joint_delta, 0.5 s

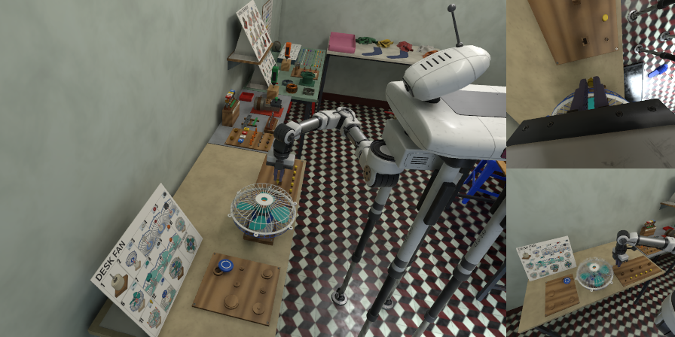R joints 83 94 -80 126 -82 95 -34, 603 -129 159, 1 0 -100, -98 20 -1, 11. Torso joints 642. Base. Camera 732 970 1044, -1 -79 -61, -100 -2 5

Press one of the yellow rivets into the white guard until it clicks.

R431516503447509501517489
